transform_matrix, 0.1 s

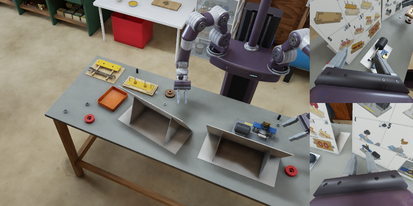R 462 -255 145, 74 34 -58, 42 -91 0, 28. L 456 329 186, 40 -67 -62, -86 -51 -1, 80. Base. Camera 1562 59 1452, -59 -26 -76, -42 91 1
right matrix: 0.530 0.421 0.736 0.462 0.248 -0.907 0.340 -0.255 0.811 0.002 -0.585 0.145; gripper: 0.028
left matrix: 0.310 -0.861 0.403 0.456 -0.538 -0.509 -0.672 0.329 0.784 -0.009 -0.621 0.186; gripper: 0.080
base: 0.000 0.000 0.000

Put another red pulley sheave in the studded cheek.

right matrix: 0.530 0.421 0.736 0.462 0.246 -0.907 0.342 -0.256 0.812 0.000 -0.584 0.144
left matrix: 0.310 -0.861 0.404 0.456 -0.539 -0.509 -0.671 0.328 0.783 -0.010 -0.622 0.187
base: 0.013 0.041 0.000
